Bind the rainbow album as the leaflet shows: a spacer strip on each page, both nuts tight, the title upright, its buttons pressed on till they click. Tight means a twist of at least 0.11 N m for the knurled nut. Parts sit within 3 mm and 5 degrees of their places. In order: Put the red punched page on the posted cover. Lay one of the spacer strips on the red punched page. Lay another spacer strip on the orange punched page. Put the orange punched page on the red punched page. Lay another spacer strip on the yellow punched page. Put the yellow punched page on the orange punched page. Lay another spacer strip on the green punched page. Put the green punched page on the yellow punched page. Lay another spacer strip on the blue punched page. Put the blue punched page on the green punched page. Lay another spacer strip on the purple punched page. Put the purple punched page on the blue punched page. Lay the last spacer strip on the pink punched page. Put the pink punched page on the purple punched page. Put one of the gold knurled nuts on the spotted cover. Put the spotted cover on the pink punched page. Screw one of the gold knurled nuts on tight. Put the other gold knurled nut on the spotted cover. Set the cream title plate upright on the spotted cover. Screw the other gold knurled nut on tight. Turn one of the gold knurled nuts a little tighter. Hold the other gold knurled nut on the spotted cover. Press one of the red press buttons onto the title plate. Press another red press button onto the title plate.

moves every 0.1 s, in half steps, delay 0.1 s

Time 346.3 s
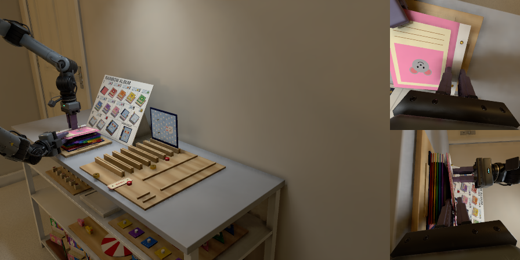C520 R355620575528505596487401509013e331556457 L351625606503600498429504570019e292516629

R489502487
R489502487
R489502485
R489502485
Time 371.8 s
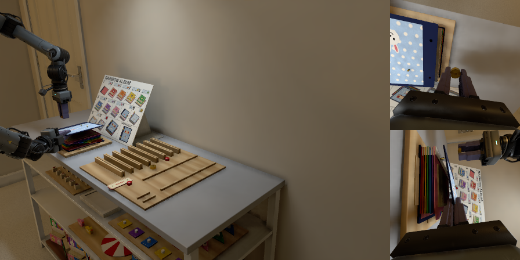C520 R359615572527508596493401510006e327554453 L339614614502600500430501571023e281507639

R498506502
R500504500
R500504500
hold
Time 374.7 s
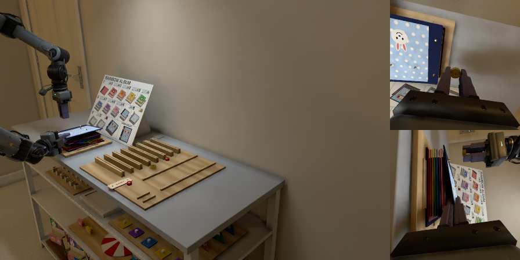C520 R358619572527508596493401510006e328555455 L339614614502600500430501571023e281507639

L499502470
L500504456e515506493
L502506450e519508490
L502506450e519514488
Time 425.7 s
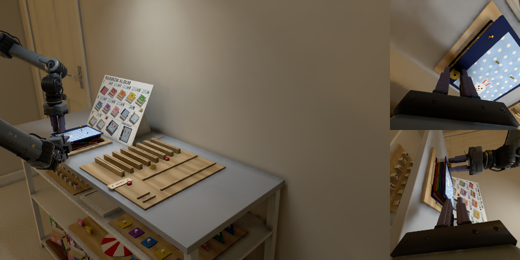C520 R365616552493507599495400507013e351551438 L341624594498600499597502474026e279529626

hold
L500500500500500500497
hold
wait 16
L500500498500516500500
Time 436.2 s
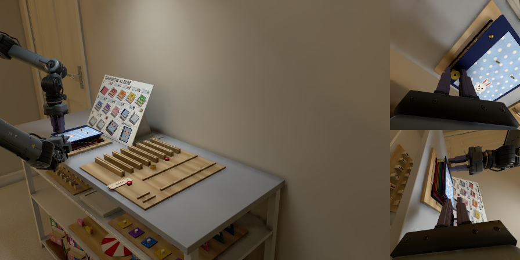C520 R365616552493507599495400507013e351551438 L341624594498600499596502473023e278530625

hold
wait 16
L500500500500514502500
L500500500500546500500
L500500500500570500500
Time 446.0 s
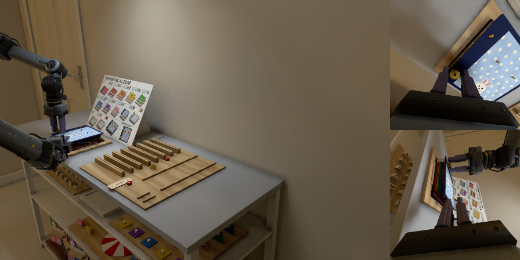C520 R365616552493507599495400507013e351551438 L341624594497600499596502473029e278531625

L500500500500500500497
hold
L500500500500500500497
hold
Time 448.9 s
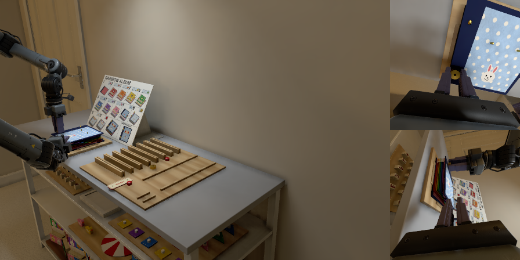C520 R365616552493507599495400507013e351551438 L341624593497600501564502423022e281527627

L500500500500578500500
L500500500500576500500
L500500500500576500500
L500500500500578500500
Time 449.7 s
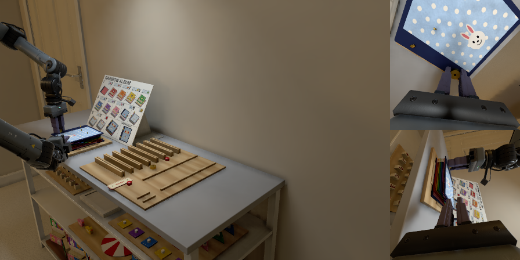C520 R365616552493507599495400507013e351551438 L341624592500600503451502413022e288518631

L500500500500576500500
L500500500500576500500
L500500500500576500500
L500500500500576500500
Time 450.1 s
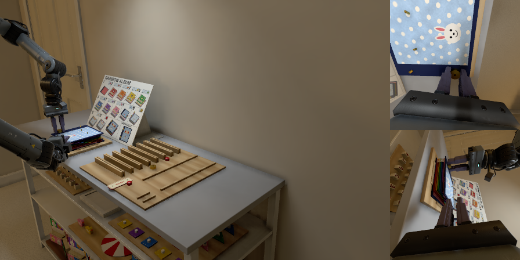C520 R365616552493507599495400507013e351551438 L340624592501600502411502455022e291514632

L500500500500578500500
L500500500500578500500
L500500500500576500500
L500500500500560500500
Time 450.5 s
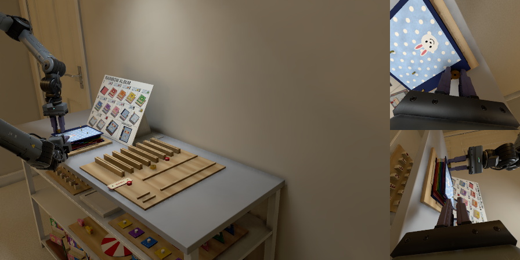C520 R365616552493507599495400507013e351551438 L340625593502600501401502513022e296509633

L500500500500530500500
L500500500500508500500
hold
hold
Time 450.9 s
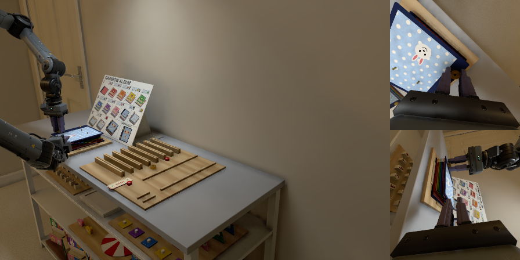C520 R365616552493507599495400507013e351551438 L340625593502600501404502527022e297507633

L500500500500500500513
hold
hold
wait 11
L500500500500488500500
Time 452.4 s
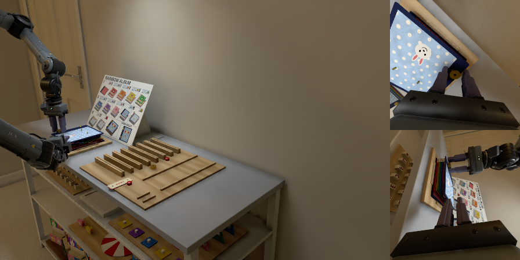C520 R365616552493507599495400507013e351551438 L340625593502600501404502527035e297508633

L500500500500464500500
L500500500500446500500
L500500500500442500500
L500500500500440500500
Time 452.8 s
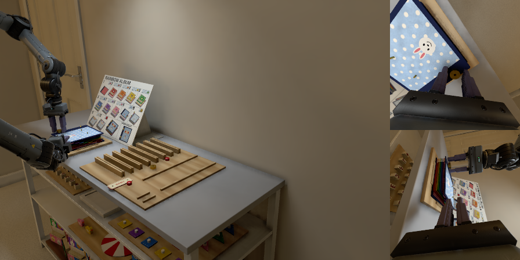C520 R365616552493507599495400507013e351551438 L340625593502600501400502503035e295510633

L500500500500440500500
L500500500500440500500
L500500500500440500500
L500500500500442500500
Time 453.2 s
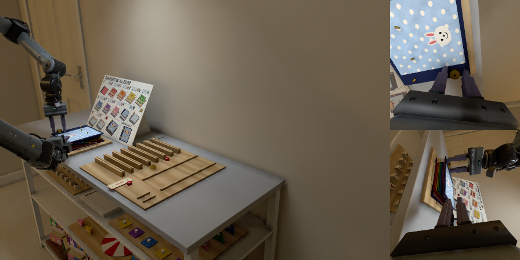C520 R365616552493507599495400507013e351551438 L340624592501600502412502452035e290515632

L500500502500442500500
L500500502502440500500
L500500500502440500500
L500502498500440500500
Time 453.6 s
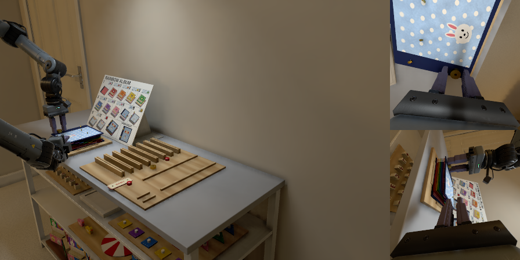C520 R365616552493507599495400507013e351551438 L340624593500600503443502418035e288518631

L500500500500440500500
L500500500500442500500
L500500500500442500500
L498500500500440500500
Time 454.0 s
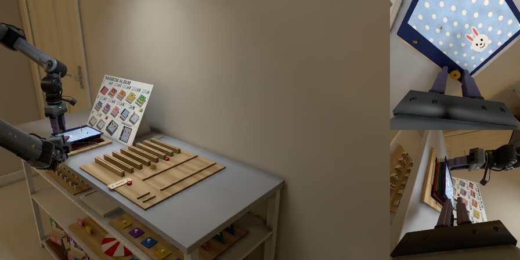C520 R365616552493507599494400507013e351551438 L341625593499600503486502401035e285522630

L500500500500440500500
L500500500500442500500
L500500498500440500500
L500500500500440500500
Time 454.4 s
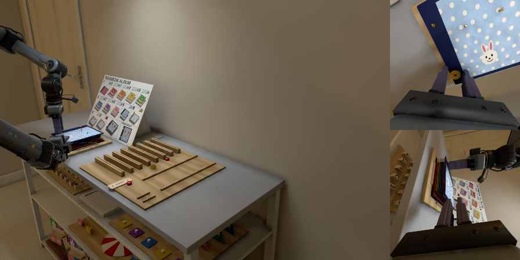C520 R365616552493507599494400507013e351551438 L341624593498600501532502405035e282525628

L500502500500442500500
L500500500500440500500
L500500498500440500500
L500500500502442500500
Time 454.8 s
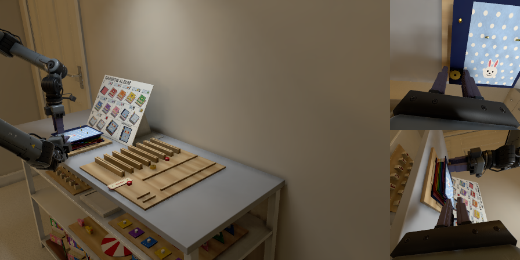C520 R365616552493507599495400507013e351551438 L341624593497600500571502430035e280529626

L500500498500442500500
L500500498500440500500
L500500500500452502500
L502500500500476500500
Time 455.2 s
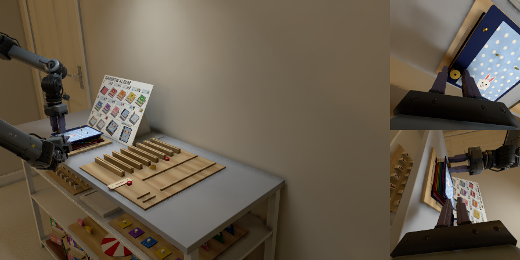C520 R365616552493507599495400507013e351551438 L341625594497600499595502468035e278531624

hold
hold
hold
hold
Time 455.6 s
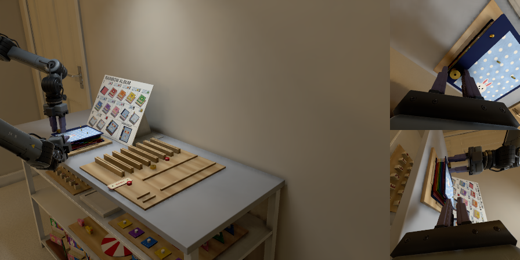C520 R365616552493507599495400507013e351551438 L341625594497600499596502473035e278532624

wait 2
L500500502500500500497
hold
L500500500
hold
L500500498500500500497
L500500500
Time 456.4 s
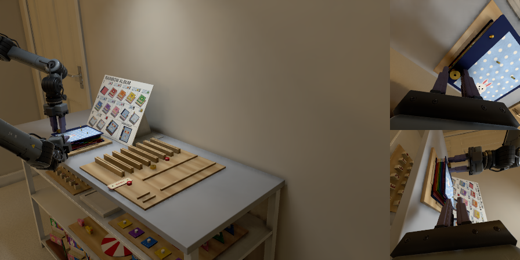C520 R365616552493507599495400507013e351551438 L341625594497600499596502473032e278532624

L500500500500500500497
hold
L500500500500500500497
hold
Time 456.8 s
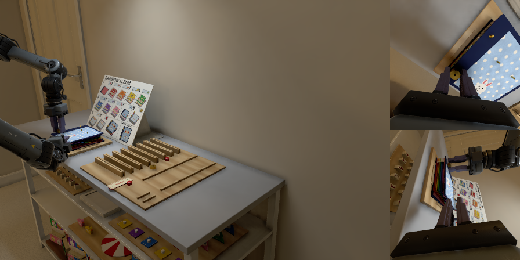C520 R365616552493507599495400507013e351551438 L341625594497600499596502473023e278532624

L500500500500500500497
hold
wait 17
L500500500500516500500
L500500500500548500500
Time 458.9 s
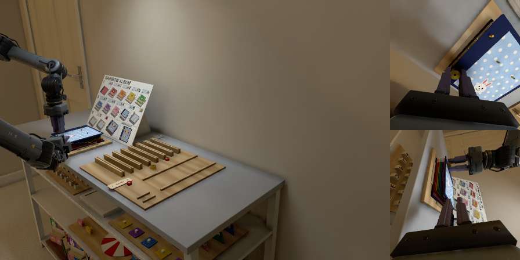C520 R365616552493507599495400507013e351551438 L341625594497600499596502472022e278532624

L500500500500570500500
L500500500500576500500
L500500500500576500500
L500500500500576500500
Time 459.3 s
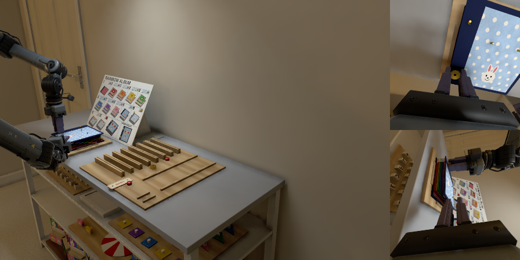C520 R365616552493507599495400507013e351551438 L341625593498600501564502423022e281528627

L500500500500578500500
L500500500500578500500
L500500500500576500500
L500500500500576500500
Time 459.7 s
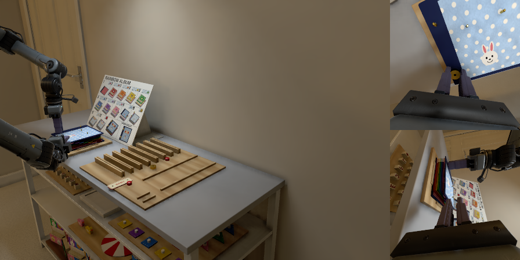C520 R365616552493507599495400507013e351551438 L341625593498600502509502400022e283524629

L500500500500578500500
L500500500500578500500
L500500500500576500500
L500500500500576500500
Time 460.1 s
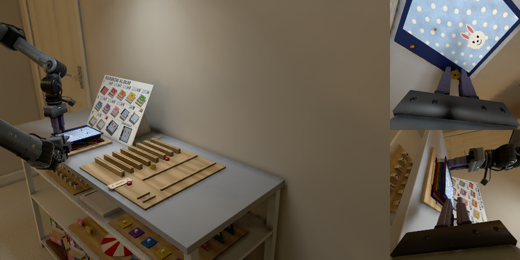C520 R365616552493507599495400507013e351551438 L341625592500600503458502409022e286520630

L500500500500576500500
L500500500500578500500
L500500500500578500500
L500500500500576500500
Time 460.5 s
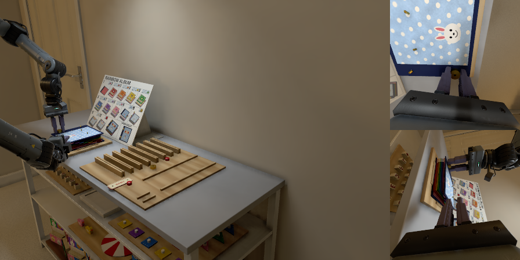C520 R365616552493507599495400507013e351551438 L340625592501600502410502456022e290515632

L500500500500576500500
L500500500500576500500
L500500500500578500500
L500500500500562500500
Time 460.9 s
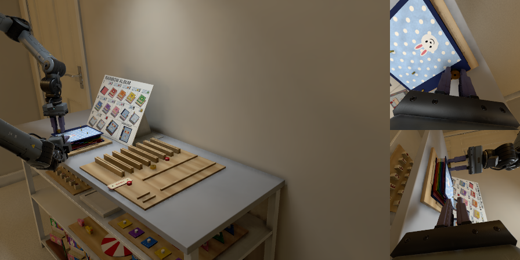C520 R365616552493507599495400507013e351551438 L340625593502600501401502514022e295510633

L500500500500530500500
hold
hold
L500500500500500500513
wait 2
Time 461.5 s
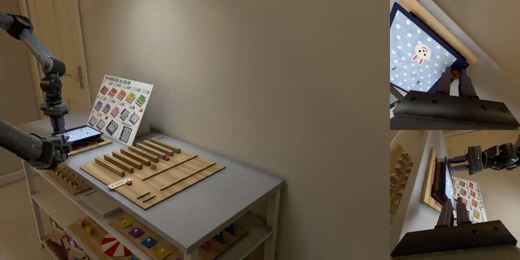C520 R365616552493507599495400507013e351551438 L339625593502600500404502527022e296508633

hold
hold
hold
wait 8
L500500500500488500500
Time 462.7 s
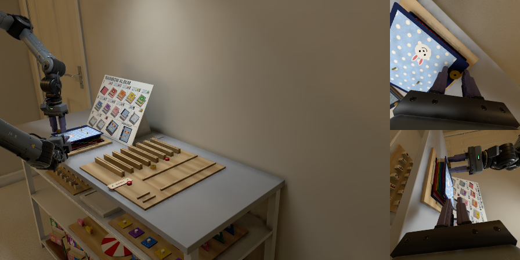C520 R365616552493507599495400507013e351551438 L339625593502600501404502527035e296508633

L500500500500464500500
L500500500500446500500
L500500500500440500500
L498500500500440500500
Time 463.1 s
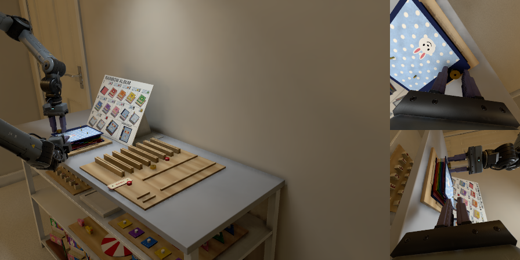C520 R365616552493507599495400507013e351551438 L340625593502600501400502497035e293511633

L498500500500442500500
L500500500500442500500
L500502500500440500500
L500502500500440500500
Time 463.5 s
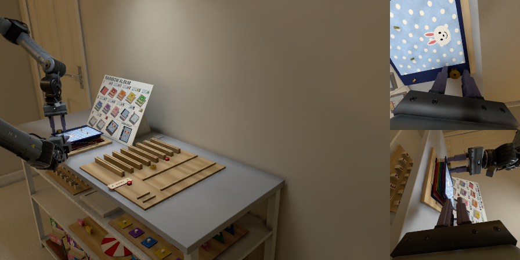C520 R365616552493507599495400507013e351551438 L340625592501600502412502453035e290515632

L500500500500440500500
L502498500500440500500
L500500500500442500500
L500500500502442500500
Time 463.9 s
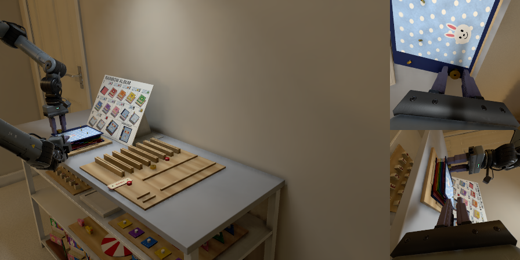C520 R365616552493507599495400507013e351551438 L341625592500600502443502418035e287519631

L500500500500440500500
L500500500500440500500
L498502500500440500500
L500500500500440500500
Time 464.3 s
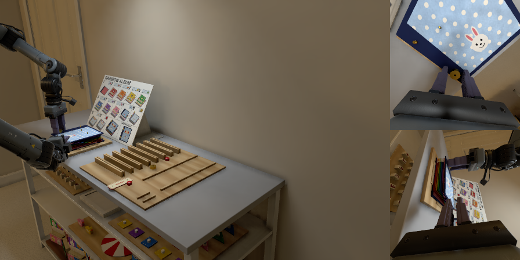C520 R365616552493507599495400507013e351551438 L341625593499600502485502401035e284523629

L502500500500442500500
L502500500500442500500
L500500500500440500500
L498500500500440502500
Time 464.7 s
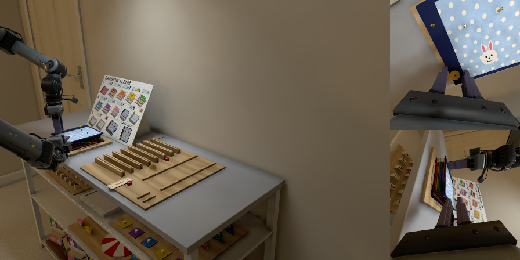C520 R365616552493507599495400507013e351551438 L342625593498600501531502405035e282526628

L500500500500440502500
L500500498500440500500
L500500500502442500500
L498500500502442500500
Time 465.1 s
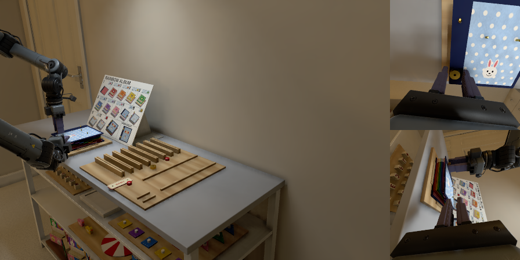C520 R365616552493507599494400507013e351551438 L341625593497600501571502429035e280529626

L500500500500440500500
L500502500500440500500
L500500500500452500500
L500500498500476500500
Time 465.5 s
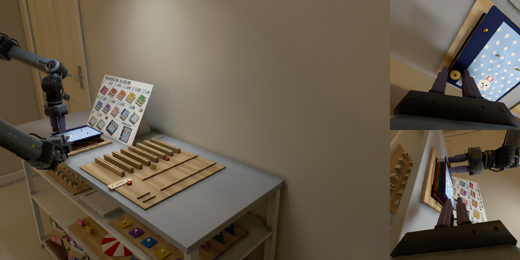C520 R365616552493507599495400507013e351551438 L341625594497600499595503467035e278532624

hold
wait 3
L500500502
hold
hold
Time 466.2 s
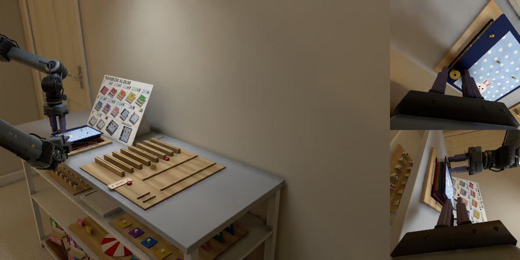C520 R365616552493507599495400507013e351551438 L341625594497600499596503473035e277532623

hold
L500500500500500500497
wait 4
L500500500500500500497
hold
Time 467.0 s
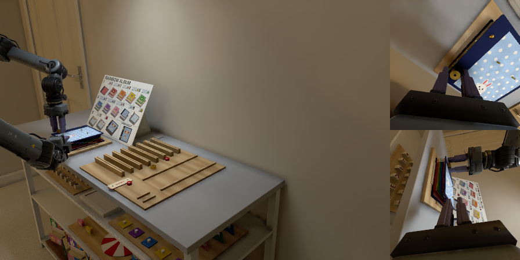C520 R365616552493507599495400507013e351551438 L341625594497600499596503473032e277532624

L500500500500500500497
hold
L500500500500500500497
hold
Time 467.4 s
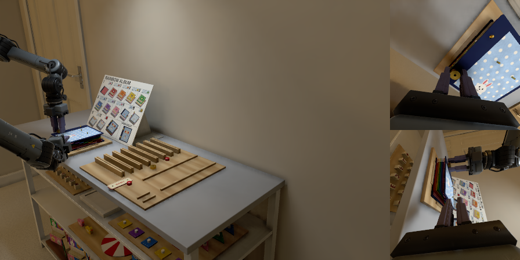C520 R365616552493507599495400507013e351551438 L341625594497600499596503473023e277532624

L500500500500500500497
hold
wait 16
L500500500500516500500
L500500500500546500500
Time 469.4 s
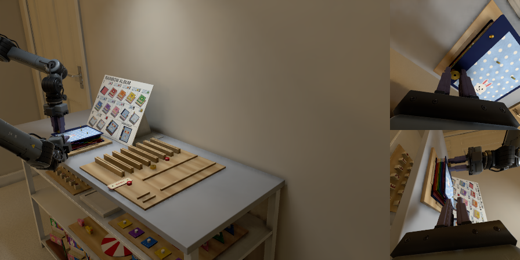C520 R365616552493507599495400507013e351551438 L341625594497600499596502471022e277532624

L500500500500568500500
L500500500500574500500
L500500500500574500500
L500500500500574500500
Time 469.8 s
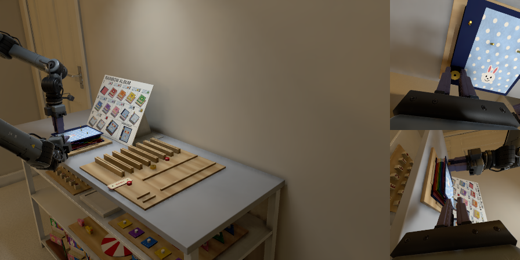C520 R365616552493507599494400507013e351551438 L341625593497600501564502424022e280528626

L500500500500574500500
L500500500500574500500
L500500500500574500500
L500500500500576500500
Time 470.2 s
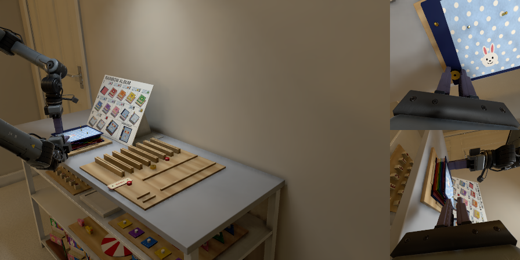C520 R365616552493507599495400507013e351551438 L341625593498600502512502401022e283524628

L500500500500576500500
L500500500500574500500
L500500500500574500500
L500500500500574500500
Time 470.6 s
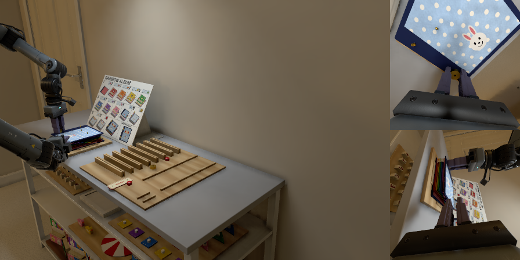C520 R365616552493507599495400507013e351551438 L341625592500600503455502411022e286520630

L500500500500574500500
L500500500500576500500
L500500500500576500500
L500500500500574500500
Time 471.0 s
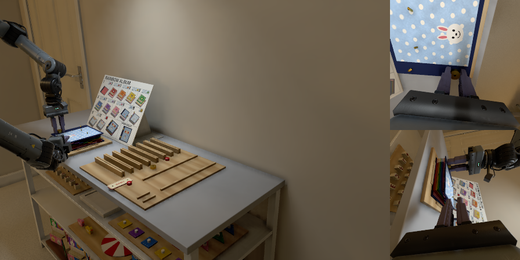C520 R365616552493507599495400507013e351551438 L340625592501600502413502450022e290516632

L500500500500560500500
L500500500500530500500
hold
hold
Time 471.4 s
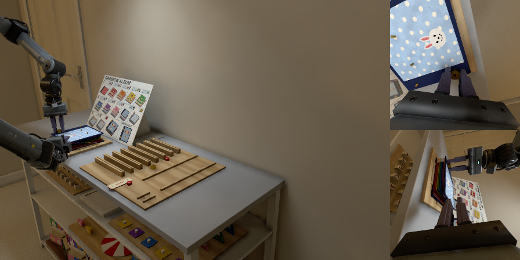C520 R365616552493507599495400507013e351551438 L340625592502600502403502476022e291513632

L500500500500500500513
hold
hold
hold
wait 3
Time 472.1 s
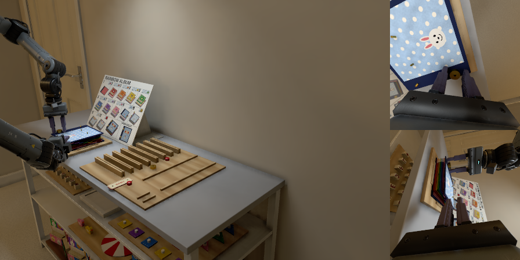C520 R365616552493507599495400507013e351551438 L340625592502600502403502476035e291513632

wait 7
L500500500500500500496
hold
hold
hold
hold
L500500500500500500496
hold
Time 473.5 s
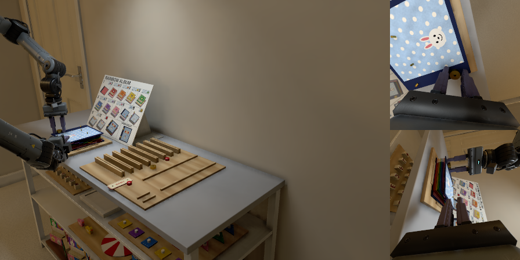C520 R365616552493507599495400507013e351551438 L340625592502600502403502476031e291513632

L500500500500500500496
hold
L500500500500500500496
hold
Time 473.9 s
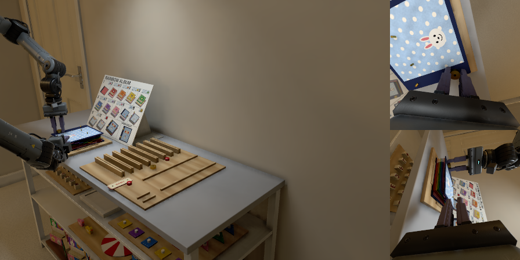C520 R365616552493507599495400507013e351551438 L340625592502600502403502476023e291513632

L500500500500500500496
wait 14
L500500500500504500500
L500500500500518500500
L500500500500528500500
